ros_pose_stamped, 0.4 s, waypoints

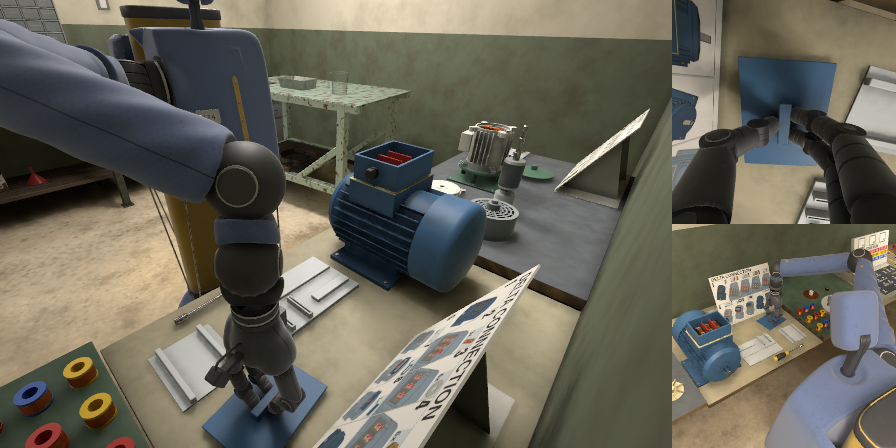R 853 -290 32, -1 0 -100, -96 -28 1, 11, tips 0 -17 176, 15 16 178, -15 16 178. Camera 1155 -418 534, -65 57 -51, 65 76 2
pose: {position: {x: 0.8531, y: -0.2902, z: 0.0319}, orientation: {x: 0.800, y: -0.600, z: -0.002, w: 0.003}}
gripper: {position: 0.0108}
thumb: {thumb_x: 0.0000, thumb_y: -0.0171, thumb_z: 0.1760}
index: {index_x: 0.0152, index_y: 0.0162, index_z: 0.1779}
middle: {middle_x: -0.0152, middle_y: 0.0162, middle_z: 0.1778}

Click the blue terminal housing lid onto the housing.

pose: {position: {x: 0.8534, y: -0.2905, z: 0.0441}, orientation: {x: 0.800, y: -0.600, z: -0.003, w: 0.003}}
gripper: {position: 0.0004}
thumb: {thumb_x: 0.0000, thumb_y: 0.0093, thumb_z: 0.1623}
index: {index_x: 0.0152, index_y: -0.0066, index_z: 0.1683}
middle: {middle_x: -0.0152, middle_y: -0.0067, middle_z: 0.1680}
